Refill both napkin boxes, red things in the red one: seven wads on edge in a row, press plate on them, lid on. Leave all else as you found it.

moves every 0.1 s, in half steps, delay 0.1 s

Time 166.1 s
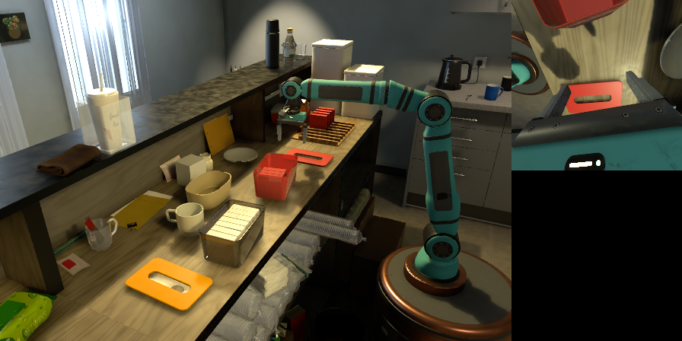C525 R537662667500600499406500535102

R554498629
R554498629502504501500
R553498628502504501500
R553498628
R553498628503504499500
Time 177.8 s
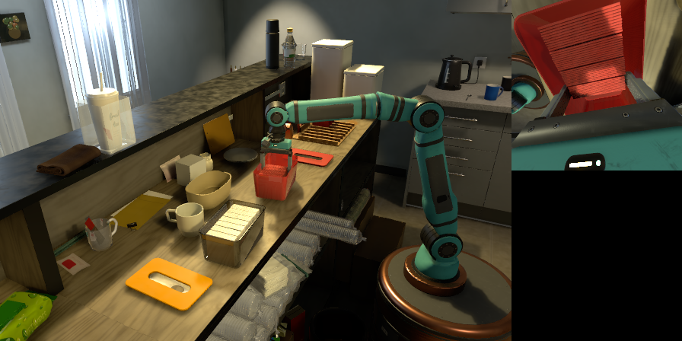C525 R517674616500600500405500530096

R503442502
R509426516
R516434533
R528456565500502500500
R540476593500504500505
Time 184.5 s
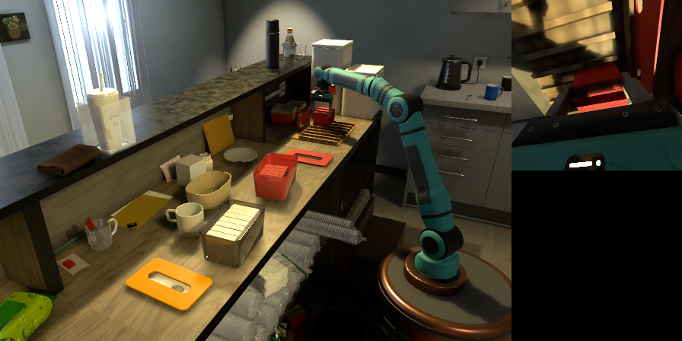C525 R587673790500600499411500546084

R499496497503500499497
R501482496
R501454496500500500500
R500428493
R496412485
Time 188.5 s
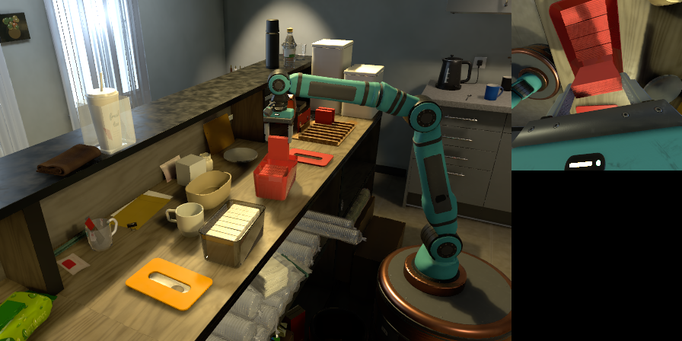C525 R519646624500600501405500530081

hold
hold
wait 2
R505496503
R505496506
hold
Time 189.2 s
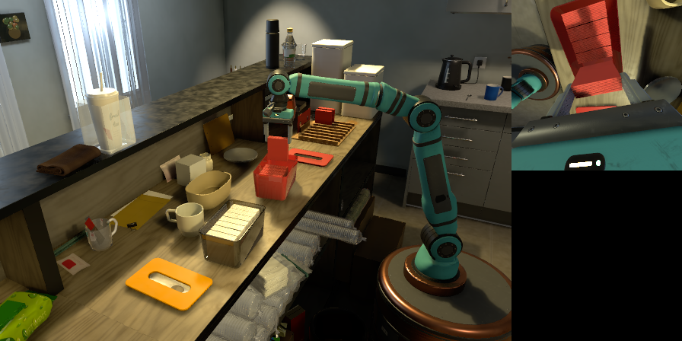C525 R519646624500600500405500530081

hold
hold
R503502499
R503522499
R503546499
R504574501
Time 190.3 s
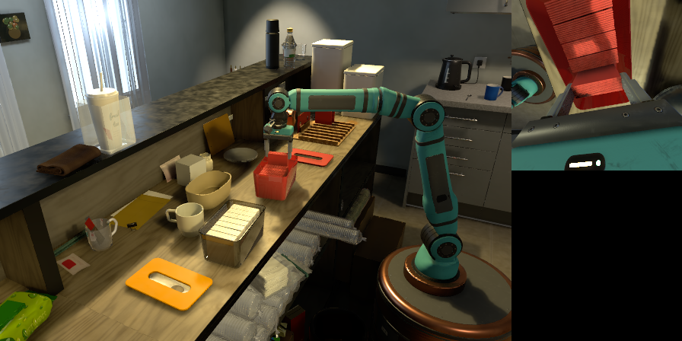C525 R519665624500600500405500530081

R501540496
R502532497
R502518497
R503508499500500500516
hold
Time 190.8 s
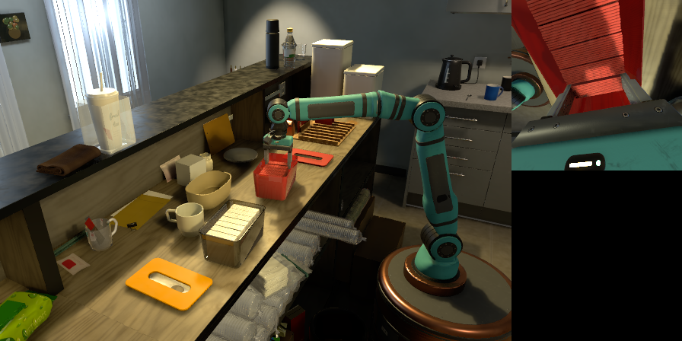C525 R519674623500600500405500530081

hold
hold
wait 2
R503468499
R503440502
R509424516
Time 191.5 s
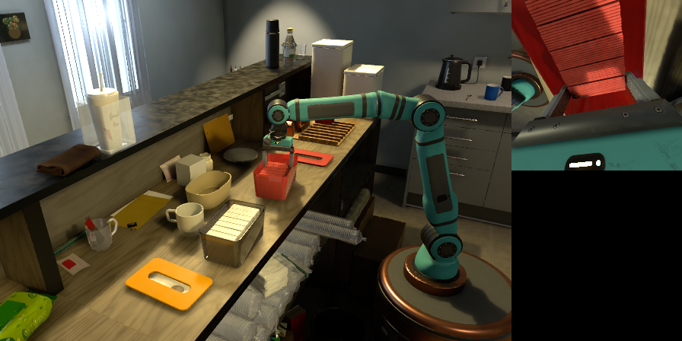C525 R519674623500600500405500530097

R517432536
R530456569500502500500
R543478597500504500505
R552492618
R557498629500504500500
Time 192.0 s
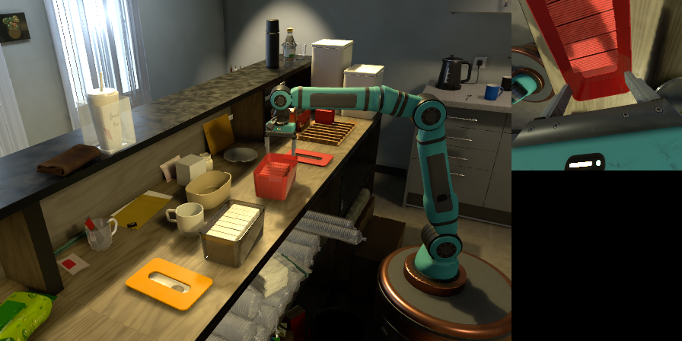C525 R523662632500600500405500531098

R558496632
R558496634500504500500
R558498634500504500500
R558498634
R558498634502504501500
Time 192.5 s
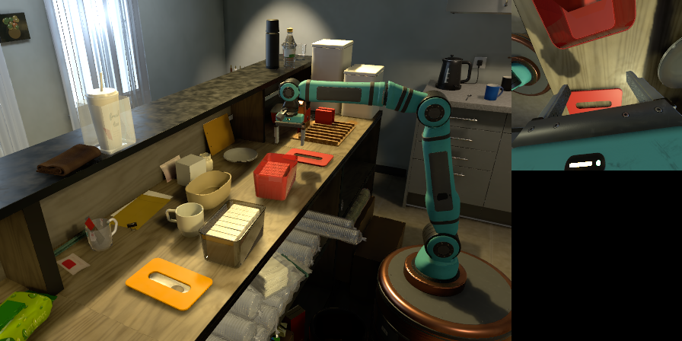C525 R534662660500600499406500533102

R559498633503504499500
R558498634503504499500
R558498632503504499500
R557498633
R558498632500504500500
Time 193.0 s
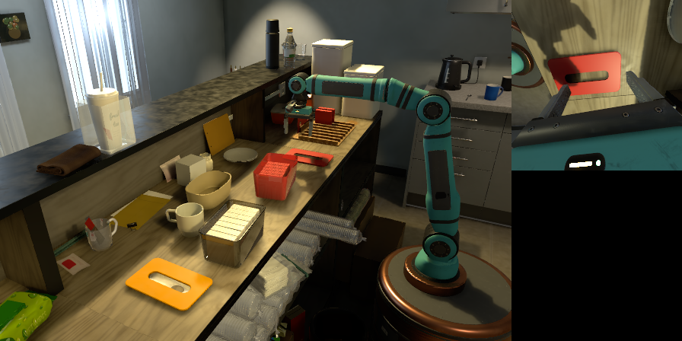C525 R546662688500600500407500536102

R557498633500504500500
R557498633501504498500
R557498633503504499500
R558498632503504499500
R558496632502504501500
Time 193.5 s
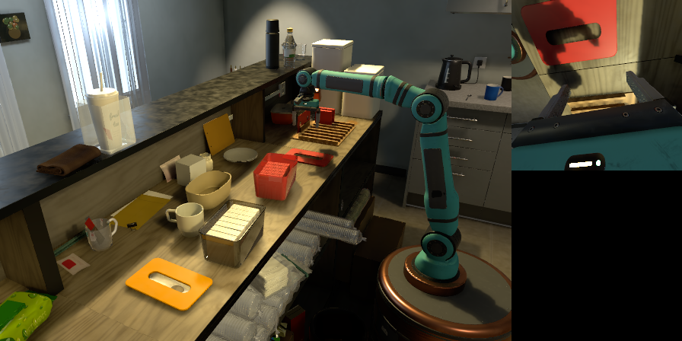C525 R558662717500600499408500539102

R558496632501504498500
R555498632501504498500
R556498631501504498500
R556498631502504501500
R556498631502504501500
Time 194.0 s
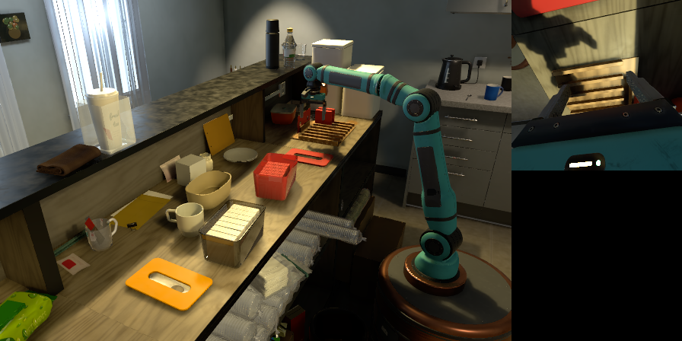C525 R569662745500600499409500541102

R556498631502504501500
R556498631501504498500
R556498631501504498500
R556498631501504498500
R555498628
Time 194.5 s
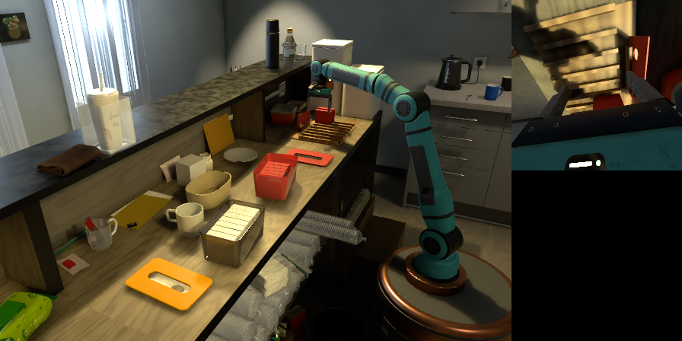C525 R581662774500600499410500544102

R553496621502504501500
R544496598
R532496573
R519498540501502498500
hold
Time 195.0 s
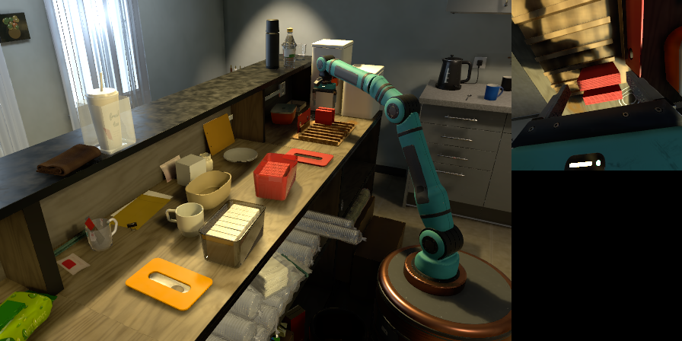C525 R591662798499600500411499546102

hold
hold
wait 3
R501496496
R498496492
hold
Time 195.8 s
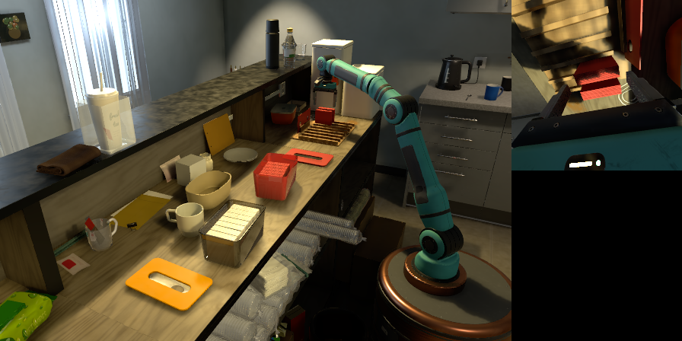C525 R592662800500600500411500546102

R499496494
hold
hold
R502516497
R502534497
R502548497
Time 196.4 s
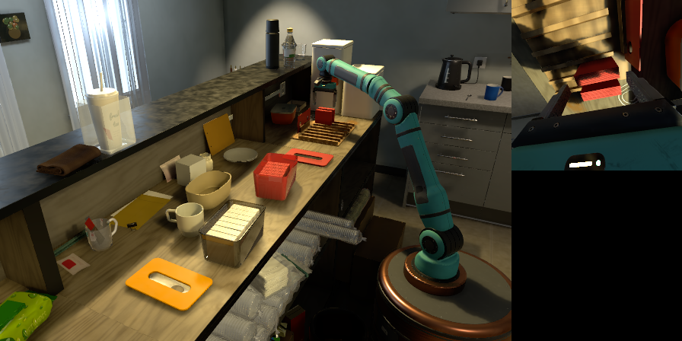C525 R592663800500600500411500546102

R502546497
R502538497
R502528497
R501516498
R499506497
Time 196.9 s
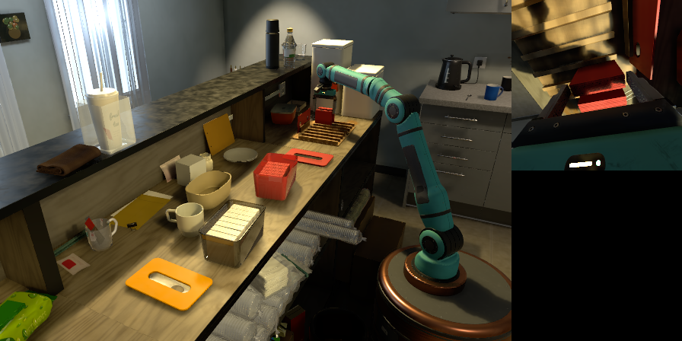C525 R592672800500600500411500546102

hold
R499498497500500500483
hold
hold
hold
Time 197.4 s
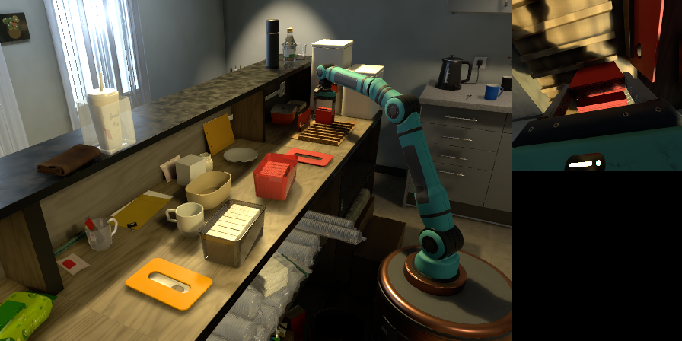C525 R592673800500600500411500546089

hold
hold
R502498497500500500497
R502496497500500500496
R502496497500500500509
R501496498500500500497
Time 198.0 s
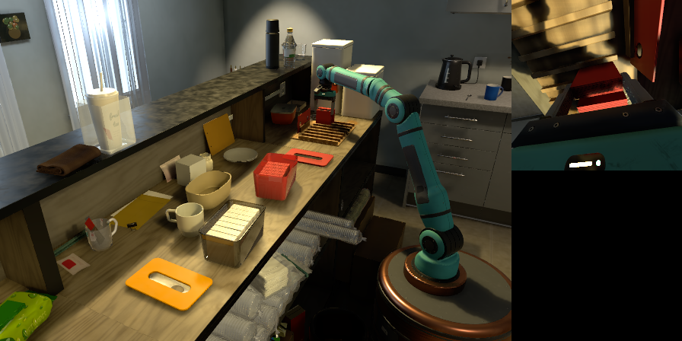C525 R592673800500600500411500546084

R501480498
R499454497
R498426492
R494412481
R483412461
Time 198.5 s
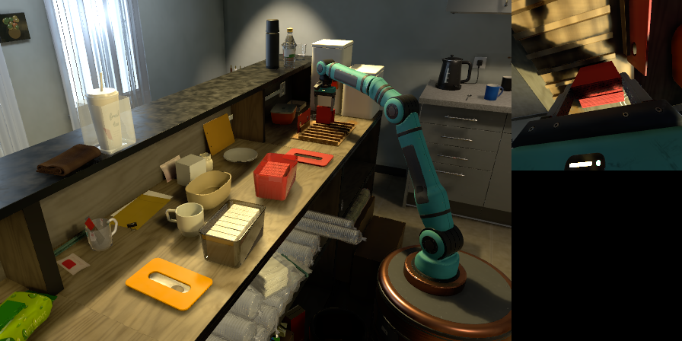C525 R592666799500600500411500546082

R467422431
R452430407
R445436389
R444444384
R446456378500498500500
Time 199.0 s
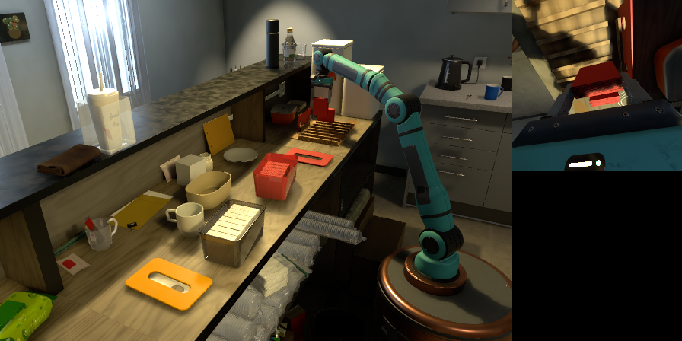C525 R584651783500600500411500546082

R445470372
R447484369500496500500
R448492367500496500500
R448496367499494502500
R449496366
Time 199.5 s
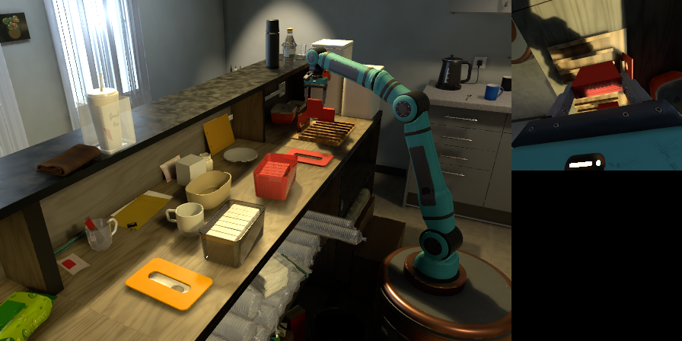C525 R572646757501600500410501545082

R449496366499496502500
R449496366500496500500
R449498366500494500500
R449496366
R449498366499494502500
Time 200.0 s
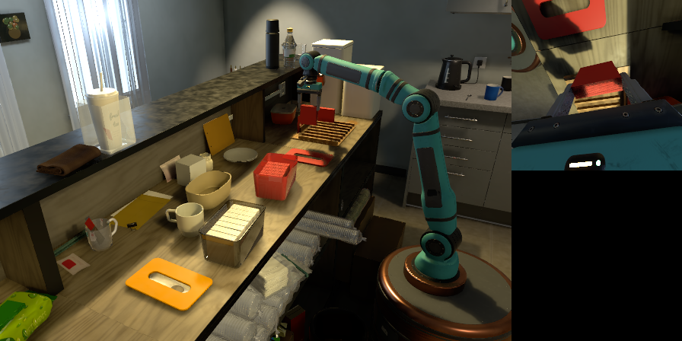C525 R561646729500600500409500541082

R448496367
R448498367500494500500
R448496367
R449498366500496500500
R448496367499496502500
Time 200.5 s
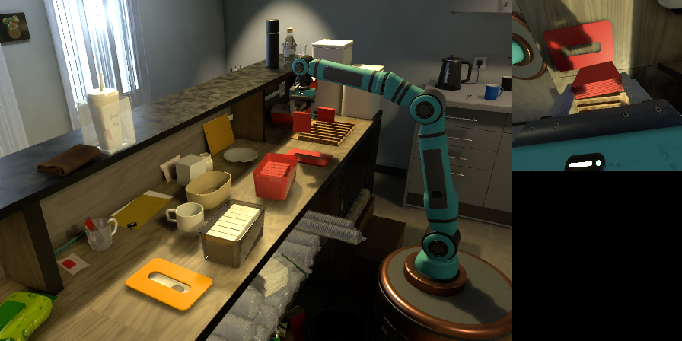C525 R550646701500600501408500538082

R451498367499494502500
R450496368
R450498368497496501500
R448498367497496501500
R448498367497494501500
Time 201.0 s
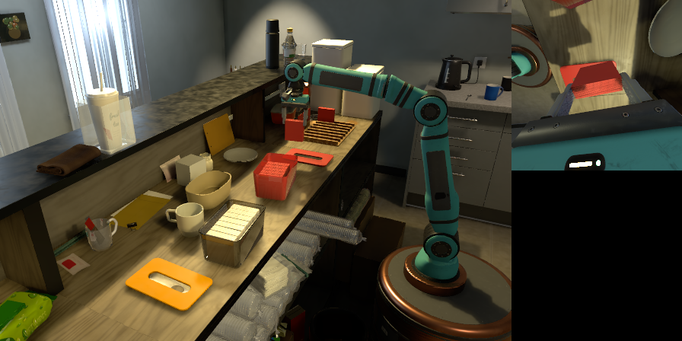C525 R539646673500600500406500535082

R448496367
R450496368500496500500
R450498371500496500500
R452498372500494500500
R458498389
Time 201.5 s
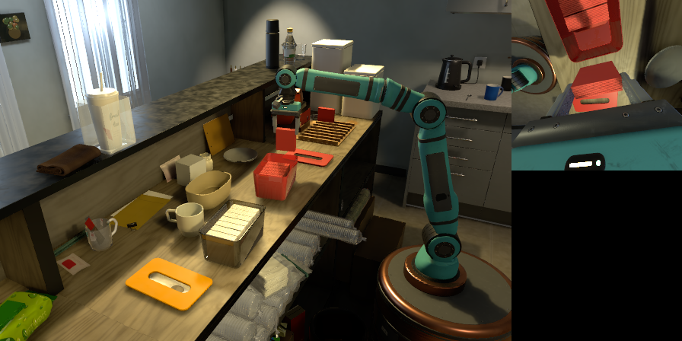C525 R527646645500600501405500532082

R468498412
R480498445
R492496473
hold
hold
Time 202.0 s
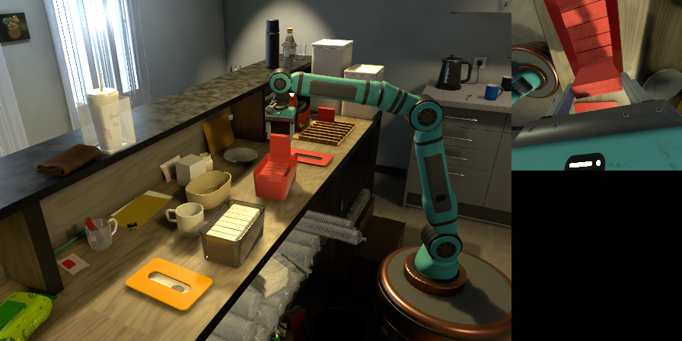C525 R521646630500600501405500531082

R502496501499498502500
hold
hold
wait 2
R503498502
R507498505
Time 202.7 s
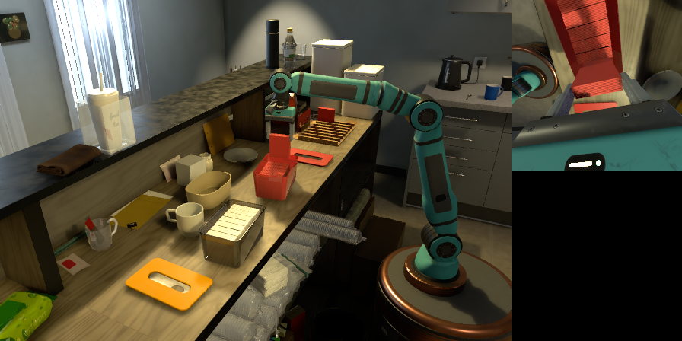C525 R521646630500600500405500530082

hold
hold
R503496502
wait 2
R503520499
R503548499
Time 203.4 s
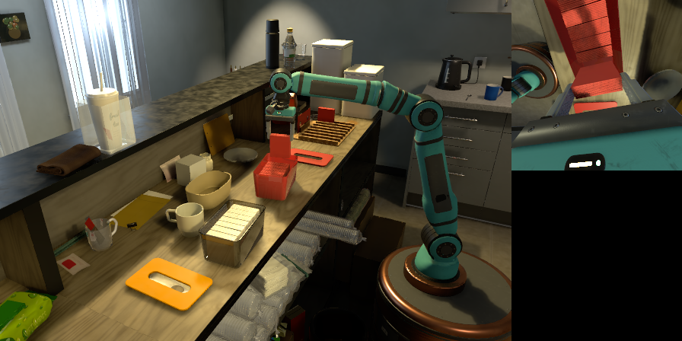C525 R522646630500600500405500530082

R503578499
R502590501
R503586499
R503576499500502500500
R502562497
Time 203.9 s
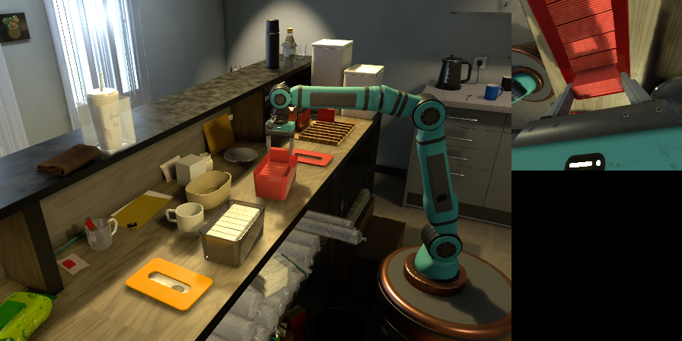C525 R521663630500600500405500530082

R501552496
R501542496
R501534496
R502520497
R503508499500500500515
